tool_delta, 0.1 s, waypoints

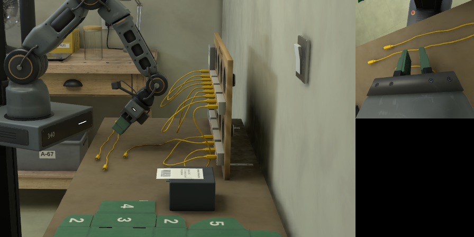R -183 496 1825, -64 76 -3, 11 13 98, 23. Base. Camera 568, 0 25 97, 100 -1 0

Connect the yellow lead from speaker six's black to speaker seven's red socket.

R498499498531497469500
